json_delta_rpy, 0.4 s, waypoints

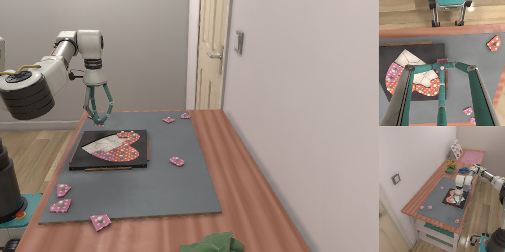R 476 -99 72, 0 1 -100, 55 84 0, 7, tips 0 -9 199, 9 5 199, -9 5 199. Base. Camera 660 -1166 535, 14 90 -42, 99 -13 4

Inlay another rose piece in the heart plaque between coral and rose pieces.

{"arm": {"position": {"x": 36.7, "y": -106.5, "z": -3.1}, "rotation": {"roll": -0.3, "pitch": 0.4, "yaw": 42.8}, "grip": 0.00, "thumb": {"thumb_x": 0.0, "thumb_y": 9.9, "thumb_z": -2.9}, "index": {"index_x": -12.9, "index_y": -7.8, "index_z": -4.9}, "middle": {"middle_x": 14.1, "middle_y": -8.0, "middle_z": -5.9}}, "base": {"forward": 0.1, "left": 0.2, "turn_left": 0.0}}
